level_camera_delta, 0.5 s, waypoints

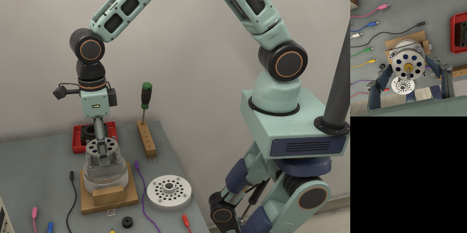R -196 498 682, 0 100 0, -27 0 96, 98. Base. Camera 642, 0 51 86, 100 0 0

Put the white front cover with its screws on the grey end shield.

R500463500500522500500 B500500500
